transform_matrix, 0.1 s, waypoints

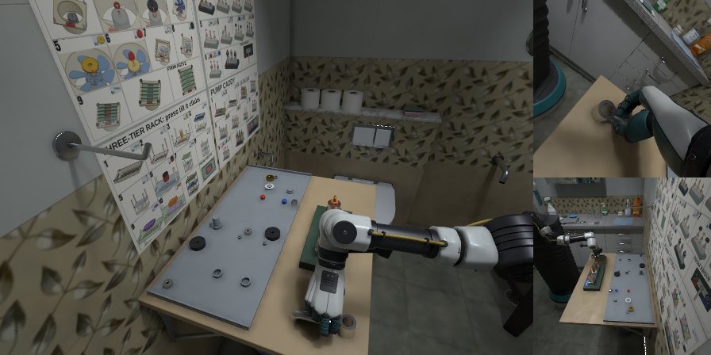R 465 -261 24, 0 0 -100, 24 97 0, 13, tips 15 34 124, 24 61 125, 6 62 125, -10 40 61, -21 39 55. Base. Camera 558 81 638, 9 -83 -55, -100 -8 -3
matrix: -0.972 0.235 -0.002 0.465 0.235 0.972 0.001 -0.261 0.003 0.001 -1.000 0.024; gripper: 0.013; thumb: 0.015 0.034 0.124; index: 0.024 0.061 0.125; middle: 0.006 0.062 0.125; ring: -0.010 0.040 0.061; little: -0.021 0.039 0.055
base: 0.000 0.000 0.000

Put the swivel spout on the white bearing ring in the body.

matrix: -0.972 0.235 -0.002 0.466 0.235 0.972 0.001 -0.260 0.003 0.001 -1.000 0.059; gripper: 0.000; thumb: 0.017 0.054 0.117; index: 0.022 0.050 0.121; middle: 0.006 0.051 0.121; ring: -0.011 0.042 0.056; little: -0.021 0.040 0.052
